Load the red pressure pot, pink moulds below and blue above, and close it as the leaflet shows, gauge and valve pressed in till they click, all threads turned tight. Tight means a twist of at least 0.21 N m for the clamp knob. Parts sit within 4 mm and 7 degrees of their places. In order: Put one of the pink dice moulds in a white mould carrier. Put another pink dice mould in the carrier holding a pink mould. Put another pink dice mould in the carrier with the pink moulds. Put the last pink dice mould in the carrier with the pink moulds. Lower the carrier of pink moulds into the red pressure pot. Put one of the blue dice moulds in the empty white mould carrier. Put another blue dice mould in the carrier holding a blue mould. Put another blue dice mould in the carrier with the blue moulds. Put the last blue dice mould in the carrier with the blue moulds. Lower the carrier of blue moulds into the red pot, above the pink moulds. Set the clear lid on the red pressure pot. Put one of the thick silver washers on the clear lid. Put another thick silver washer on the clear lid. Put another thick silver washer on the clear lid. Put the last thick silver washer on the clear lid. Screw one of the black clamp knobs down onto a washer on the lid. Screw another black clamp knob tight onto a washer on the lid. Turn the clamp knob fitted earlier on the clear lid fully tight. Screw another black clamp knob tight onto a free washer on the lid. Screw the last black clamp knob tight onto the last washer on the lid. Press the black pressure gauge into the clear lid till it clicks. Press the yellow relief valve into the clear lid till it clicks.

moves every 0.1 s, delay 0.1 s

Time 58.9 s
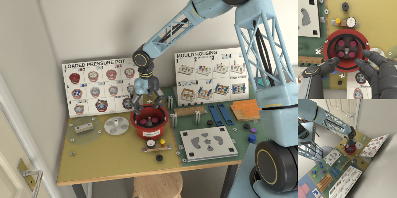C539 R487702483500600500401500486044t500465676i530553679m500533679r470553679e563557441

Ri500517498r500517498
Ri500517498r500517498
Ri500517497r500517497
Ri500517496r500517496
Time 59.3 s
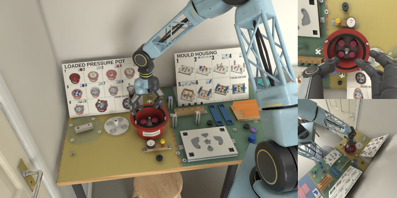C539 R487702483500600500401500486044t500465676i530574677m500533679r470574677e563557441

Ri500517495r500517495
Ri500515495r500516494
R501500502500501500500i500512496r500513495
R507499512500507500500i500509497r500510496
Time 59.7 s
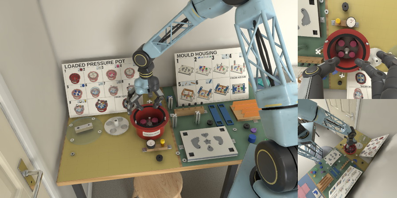C539 R487702483500600500401500486043t500466676i530593672m500533679r470594671e563557441

R513499525501514500500i500507498r500507498
R520498540501522501500i500507498r500506498
R525498548501527502500i500506498r500505498
R528498554502530502500i500506498r500505498e510507509
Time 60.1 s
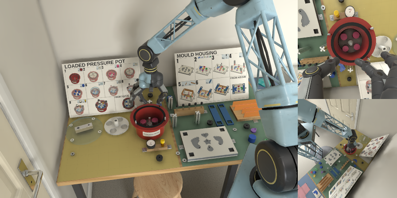C539 R493701495499600501401499510044t500465676i530603669m500533679r470604668e565557442

R529498556503530501500i500506497r500505498e507509510
R528498556503531501500i500506497r500505498e504511510
R528498556503531501500i500506497r500505498e501512511
R528502555503531500500i500505498r500505498e498515513
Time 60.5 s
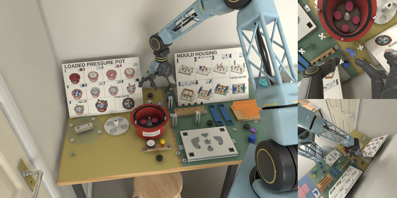C539 R505701519498600504415496553044t500465676i530610666m500533679r470610666e568561447

R527509553503529500500i500505498r500505498
R520524542502522500500i500505497r500505497
R514536528502515500500i500506496r500506496
R507538514502508499500i500506496r500506496
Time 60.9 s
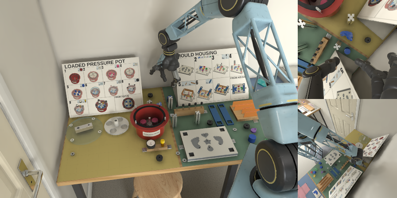C539 R516709540500600507442495581044t500465676i530618662m500533679r470618662e567573456

R502529504i500505496
R499516499i500505496r500505497
Rr500504497
Rr500503497
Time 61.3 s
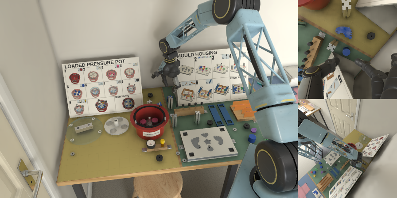C539 R517717541501600508444494583044t500465676i530624657m500533679r470624658e564577458

Ri500501499
R499502500r500501499
R500513500r500505496
R501526501r500505496
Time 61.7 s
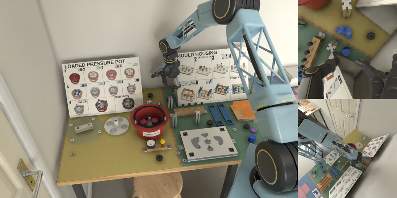C539 R517719541501600508444494582044t500465676i530626655m500533679r470625657e564578459

R501534500r500502498
R500533500
R500528499r500500499
R500523500r500502498e501514508
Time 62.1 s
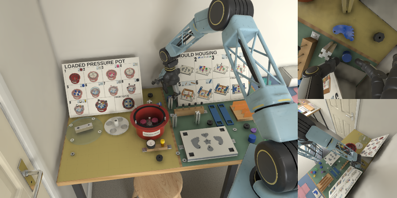C539 R517731541501600508444494583044t500465676i530626655m500533679r470625656e562584462

R500514500r500503497e502509505
Rr500505496e501503501
Rr500503497
Rr500501499
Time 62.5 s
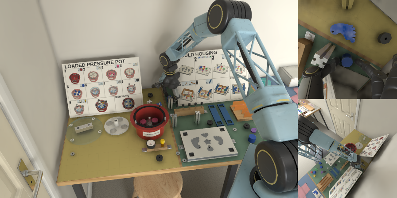C539 R517736541501600508444494582044t500465676i530626655m500533679r470627655e562588464

Rt500508500m500492500r500499501
hold
hold
hold
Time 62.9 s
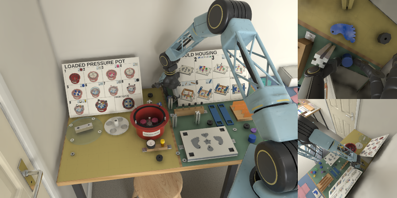C539 R517736541501600508444494582032t500471676i530626655m500527679r470627655e562588464

Rt500504500m500497499
Rt500505499m500495498
Rt500506499m500494498
Rt500506498m500492497
Rm500491497
Rm500489497
hold
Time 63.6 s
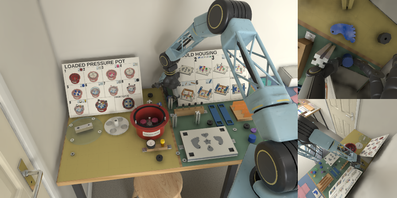C539 R517736541501600508444494582029t500473676i530626655m500526678r470626655e562588464

hold
R500483500
R500465500
R500445500
R500436499
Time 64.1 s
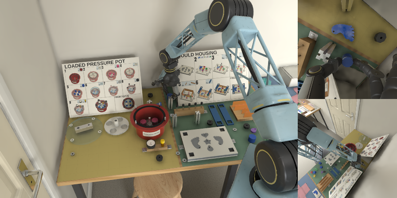C539 R517727541501600508444494582029t500473676i530626655m500525678r470626655e564580460

R500429500
R500428499e513466478
R496429497499501500500
R489434492499502500500
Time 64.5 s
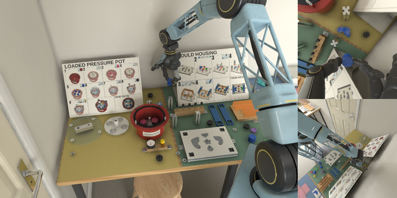C539 R517698541501600509444493582029t500473676i530626655m500525678r470626655e568565450

R473454478500506500500
R457478464500509500500
R447500457499510500500
R446511456499510500500e468496486
